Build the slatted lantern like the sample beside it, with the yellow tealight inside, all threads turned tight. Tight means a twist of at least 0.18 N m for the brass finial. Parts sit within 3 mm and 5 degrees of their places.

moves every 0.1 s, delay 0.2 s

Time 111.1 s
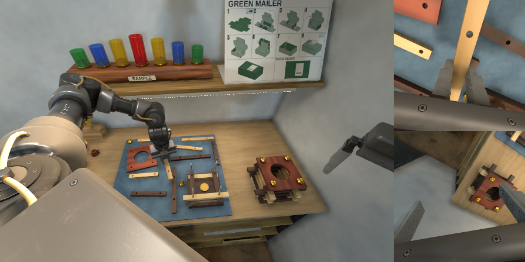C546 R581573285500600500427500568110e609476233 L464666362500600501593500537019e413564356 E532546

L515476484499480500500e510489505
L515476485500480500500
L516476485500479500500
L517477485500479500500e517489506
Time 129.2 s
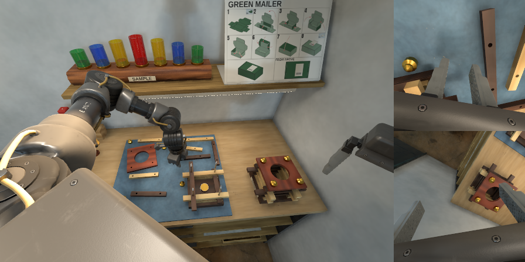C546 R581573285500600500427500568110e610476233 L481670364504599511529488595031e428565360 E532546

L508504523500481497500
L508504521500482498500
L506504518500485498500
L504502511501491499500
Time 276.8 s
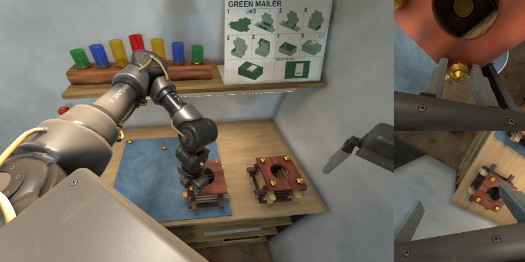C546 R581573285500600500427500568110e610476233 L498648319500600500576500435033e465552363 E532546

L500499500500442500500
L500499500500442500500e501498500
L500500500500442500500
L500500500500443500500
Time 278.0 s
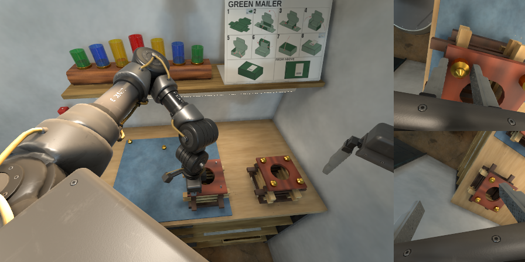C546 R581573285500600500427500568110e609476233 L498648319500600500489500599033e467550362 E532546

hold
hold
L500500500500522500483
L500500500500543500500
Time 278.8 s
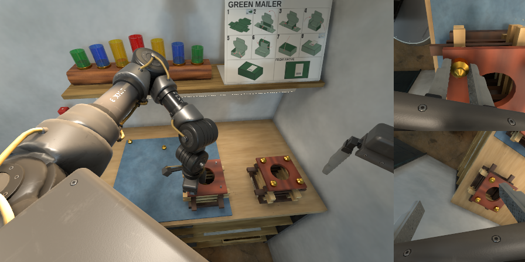C546 R581573285500600500427500568110e609476233 L498648319500600500526500597025e466551362 E532546

L500500501500553500500
Re500500500 L500500501500553500500e500500500
L500500501500554500500
L500500501500554500500
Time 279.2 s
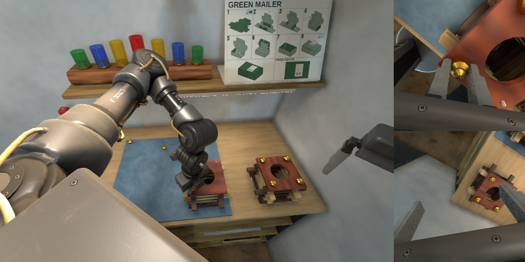C546 R581573285500600500427500568110e610476233 L498648319500600500586500551025e466551362 E532546

L500500501500554500500
Re500500500 L501500501500553500500e502499500
L501500501500553500500
L501500501501554500500
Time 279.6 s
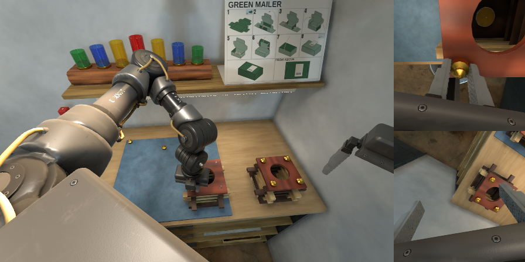C546 R581573285500600500427500568110e610476233 L498648319500600500597500476025e465552363 E532546

L501500501501554500500
Re500500500 L501500501500553500500e501500500
L502500501500554500500
L502500500500551500500
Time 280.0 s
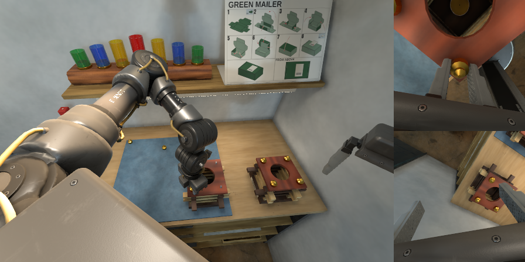C546 R581573285500600500427500568110e610476233 L497648319500600500552500414025e465552362 E532546

L502500500500539500500
L502500500500526500500
L502500500500519500500
L502500500500517500500
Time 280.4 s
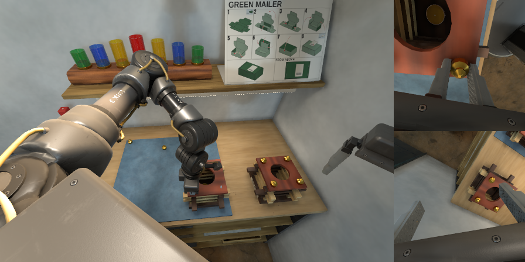C546 R581573285500600500427500568110e610476233 L498648319500600500490500400025e465552362 E532546

L502500500500517499500e500497500
L502500500500520499500
L502500500500532500500
L501500500500545500500
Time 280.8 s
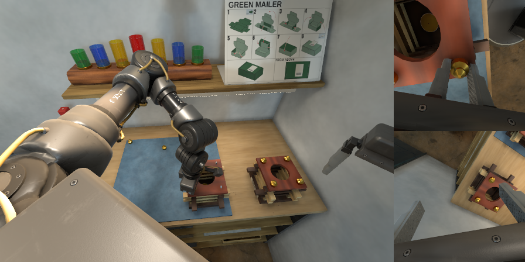C546 R581573285500600500427500568110e610476233 L498648319500600500465500406025e465552362 E532546

L501500500500552500500
L501500499500551500500
L501500499500539500500e501500500
L501500499500526500500
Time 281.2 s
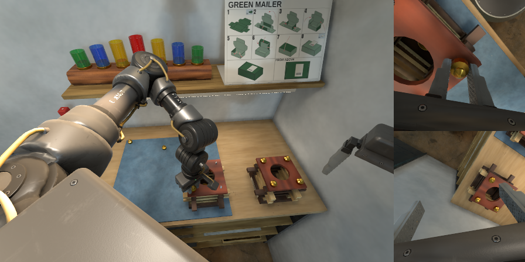C546 R581574285500600500427500568110e610476233 L497648319500600500415500447025e465553362 E532546

L501500499500519500500
L501500499500517500500
L501500499500517500500
L501500499500520500500
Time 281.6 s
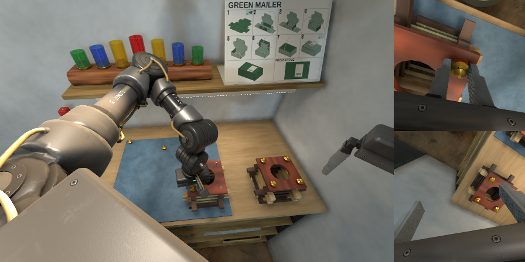C546 R581574285500600500427500568110e610476233 L498649319500600500402500483025e465553362 E532546

L500500499500532500500e500500500
L500500499500542500500
L500500499500531500500
hold
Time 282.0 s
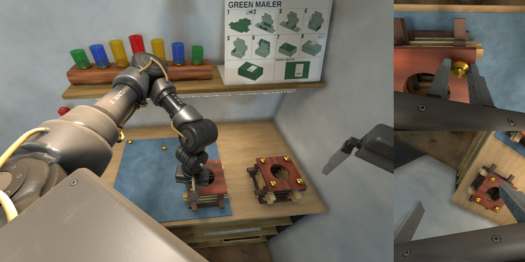C546 R581573285500600500427500568110e610476233 L498648319500600500402500521025e465553362 E532546

hold
hold
L500500499500478500510
L500500499500457500508e502496501
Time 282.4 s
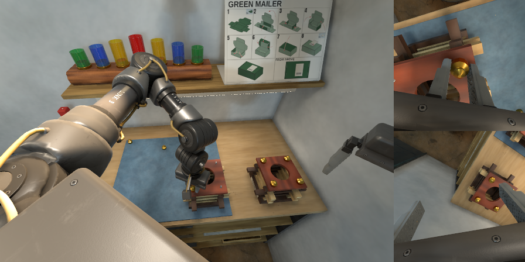C546 R581573285500600500427500568110e609476233 L498648319500600500408500539025e464553362 E532546

L500500499500447500500
L500500500500446500500
L500500500500447500500
L500500501500447500500e501497500
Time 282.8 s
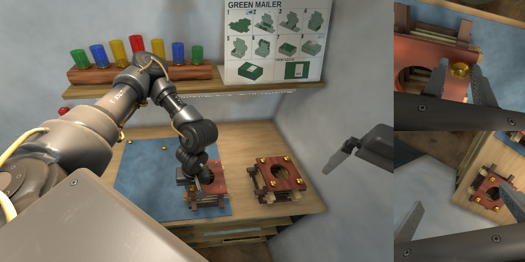C546 R581574285500600500427500568110e609476233 L498648319500600500402500481033e465553362 E532546

L500500500500447500500
L500500500500446500500
L500500499500447500500
L500499500500446500500e500497501
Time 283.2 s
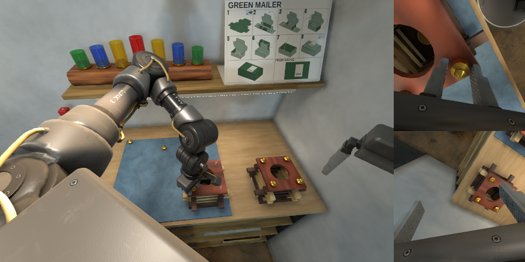C546 R581574285500600500427500568110e610476233 L498649319500600500443500418033e465552362 E532546

L500499500500447500500
L500500500500447500500
L500500500501446500500
L500500500501447500500e502499501
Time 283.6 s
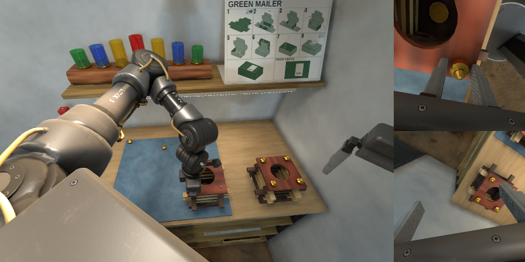C546 R581573285500600500427500568110e609476233 L498648319500600500517500401033e465551362 E532546

L500500500500447500500
L500500500500446500500e500498501
L500500500500447500500
L500499500500447500500e501496500
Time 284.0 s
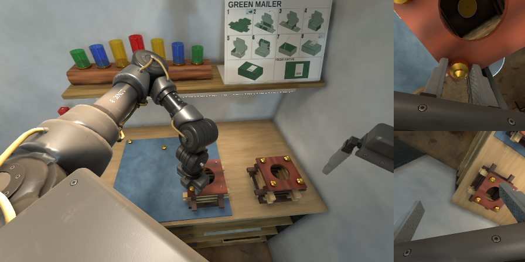C546 R581573285500600500427500568110e609476233 L498648319500600500581500441033e465552362 E532546

L500499500500447500500
L500500500501446500500
L500500499500446500500
L500499499500447500500e502497500
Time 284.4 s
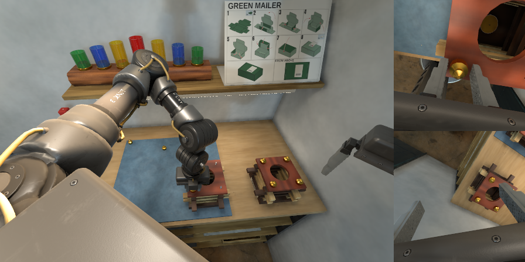C546 R581574285500600500427500568110e610476233 L498649319500600500599500515033e465552362 E532546

L500500500500447500500
L500500500500446500500
L500500500500446500500e501498500
L499500500500447500500
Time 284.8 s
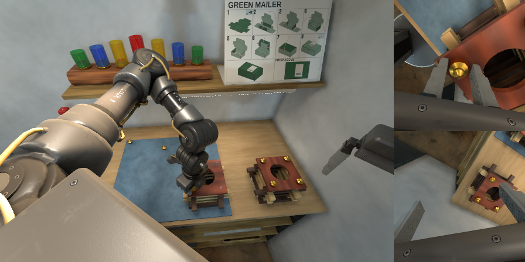C546 R581574285500600500427500568110e610476233 L498648319500600500560500580033e466551362 E532546

L500500500500447500500
L500500500500454500483
L500500500500491500500
Re500500500 L500500499500532500500e501498500
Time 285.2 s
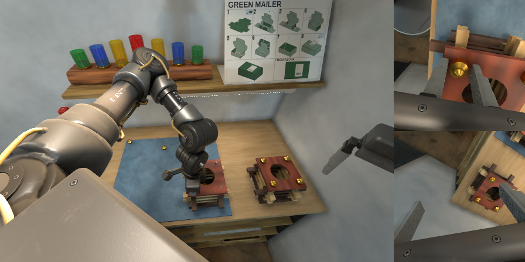C546 R581574285500600500427500568110e609476233 L498648319500600500488500599033e466550362 E532546

L500500500500554500500
L500500500500558500500
L500500500500558500500
Re500500500 L500500500500557500500e500500500
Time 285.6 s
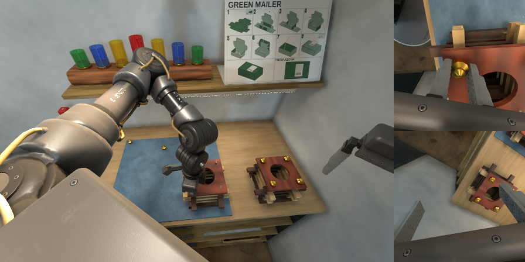C546 R581574285500600500427500568110e609476233 L498648319500600500531500595023e466550362 E532546

L500500500500557500500
L500500501500557500500
L500500501500558500500
Re500500500 L500500501500558500500e501499500
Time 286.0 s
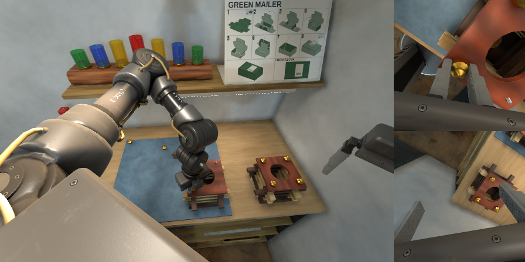C546 R581574285500600500427500568110e610476233 L498648319500600500591500541023e466551362 E532546

L500500501500557500500
L501500501500557500500
L501500501500558500500
L501500501500558500500e500500500
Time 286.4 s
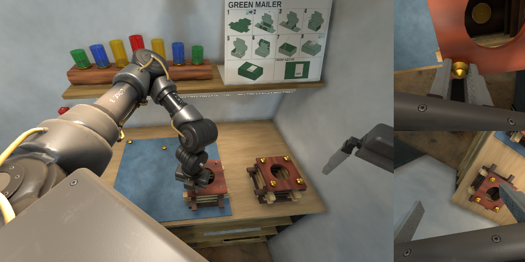C546 R581574285500600500427500568110e610476233 L498648319500600500592500460023e466551363 E532546

L501500500500557500500
L501500500500557500500
L501500500500558500500e500501500
L501500500500557500500
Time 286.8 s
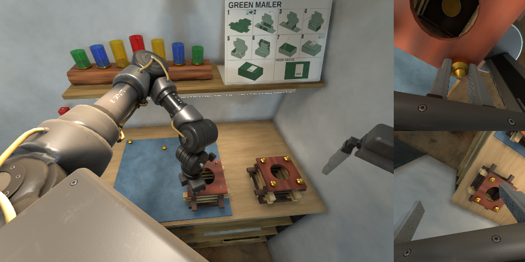C546 R581574285500600500427500568110e610476233 L498648319500600500532500405023e465552362 E532546

L501500500500558500500
L501500500500558500500e500501499
L501500500500558500500
L501500500500557500500e500498501
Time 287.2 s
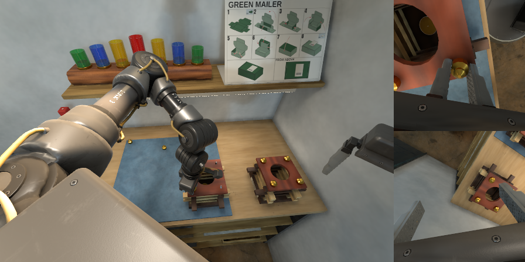C546 R581573285500600500427500568110e610476233 L498648319500600500451500413023e465553362 E532546

L501500499500558500500
L501500499500558500500
L501500499500557500500
L501500499500554500500
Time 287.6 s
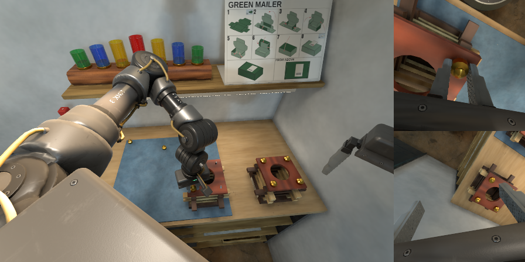C546 R581574285500600500427500568110e610476233 L498648319500600500402500478023e465552362 E532546

L500500499500535500500e501499499
L500500499500513500500
hold
hold
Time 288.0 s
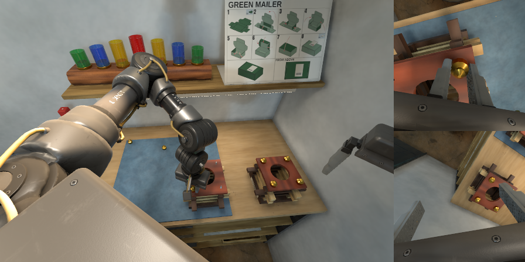C546 R581574285500600500427500568110e610476233 L498649319500600500408500538023e465553362 E532546

hold
L500500499500479500510
L500500499500457500500
L500500500500447500500
L500500500500446500500e501499500
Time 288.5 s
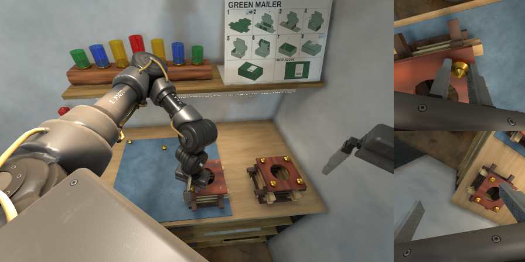C546 R581574285500600500427500568110e610476233 L498649319500600500404500529025e465553362 E532546

L500500500500446500500
L500500500500446500500
L500500500500447500500e501497501
L500499500500447500500
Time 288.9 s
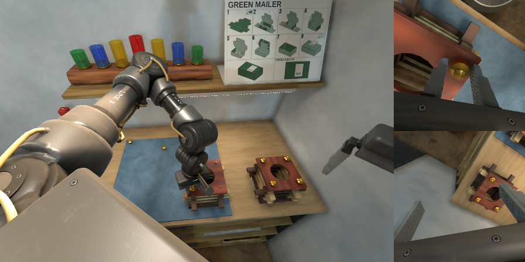C546 R581574285500600500427500568110e609476233 L498648319500600500411500454033e465553362 E532546

L500499500500447500500
L500500500500446500500
L500500500500447500500e501498500
L500500500500447500500
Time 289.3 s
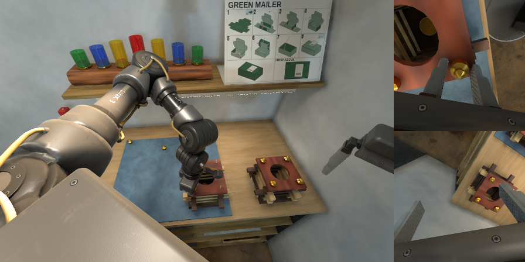C546 R581574285500600500427500568110e609476233 L498648319500600500469500405033e465552362 E532546

L500500500500447500500
L500500500500446500500e501497500
L500500500500447500500
L500499500500447500500
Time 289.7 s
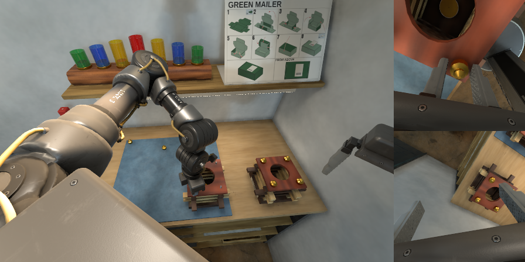C546 R581574285500600500427500568110e609476233 L498648319500600500545500411033e465552362 E532546

L500499499500446500500
L500500500501447500500
L500500500501447500500e504497500
L500500500500447500500
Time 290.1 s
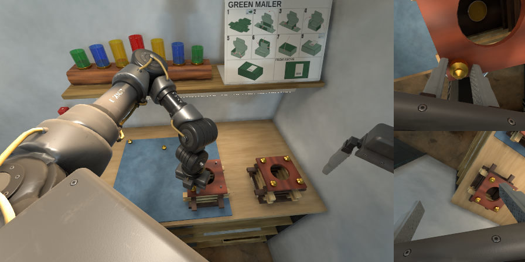C546 R581573285500600500427500568110e609476233 L498648319500600500595500468033e465551362 E532546

L500500500500447500500
L500500499500446500500
Re500501500 L500499499500446500500e501497500
L500500500500446500500
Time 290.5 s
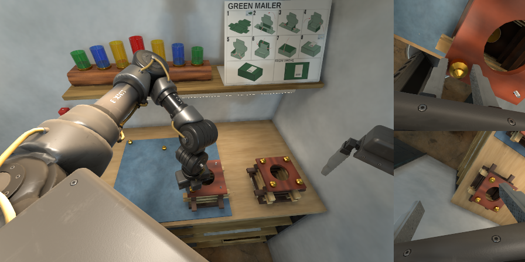C546 R581574285500600500427500568110e610476234 L498649319500600500590500543033e466552362 E532546

L500500500500446500500
L500500500500446500500e501498501
L499499500500447500500
L500499500500454500482
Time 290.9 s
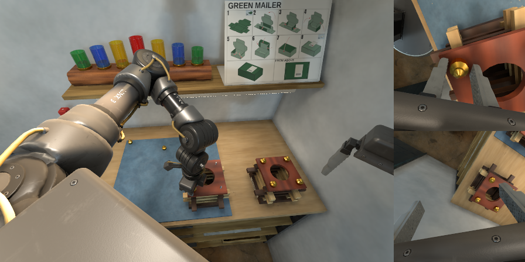C546 R581574285500600500427500568110e610476233 L498649319500600500534500594033e466552362 E532546

L500500500500491500500
L500501500500532500500e500500500
L500500500500553500500
L500500500500558500500
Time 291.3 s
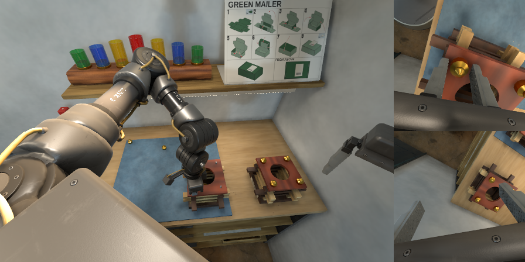C546 R581573285500600500427500568110e610476233 L498648319500600500482500598025e466550362 E532546

L500500500500558500500
L500500500500558500500e500499501
L500501500500558500500
L500501501500558500500
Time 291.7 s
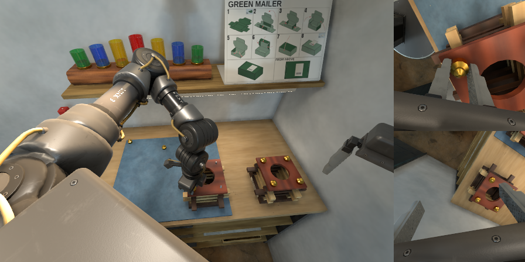C546 R581573285500600500427500568110e610476233 L498648319500600500557500582025e466551362 E532546

L500501501500557500500
Re500501500 L500501501500557500500e500500500
L500501501500557500500
L500501501500558500500
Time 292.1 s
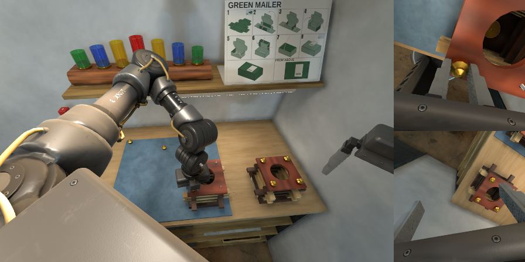C546 R581574285500600500427500568110e610476233 L498648319500600500599500512025e465552363 E532546

L501501501500558500500
Re500500500 L501501501500558500500e502500500
L501501501500558500500
L501501500501558500500
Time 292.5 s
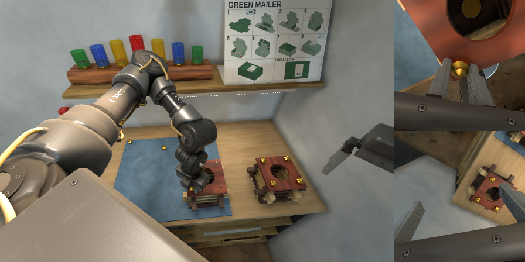C546 R581574285500600500427500568110e610476233 L498648319500600500576500434025e465552363 E532546

L501501500501558500500
L501501500500558500500
L501501500500558500500e501499500
L501501500500557500500
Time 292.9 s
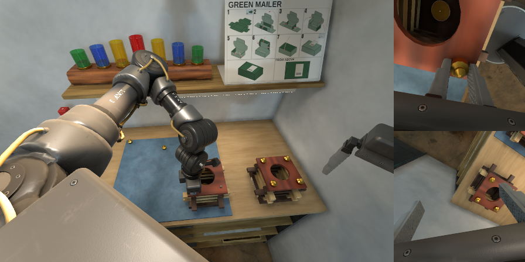C546 R581574285500600500427500568110e610476233 L497648319500600500502500400025e465552362 E532546

L501501500500557500500
L501501500500557500500
L501501499500558500500
L501501499500558500500e501499501
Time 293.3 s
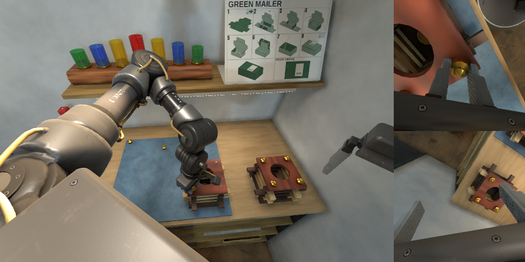C546 R581573285500600500427500568110e610476233 L498648319500600500427500431025e465552363 E532546

L501501499500557500500
L501501499500554500500
L500501499500534500500
hold
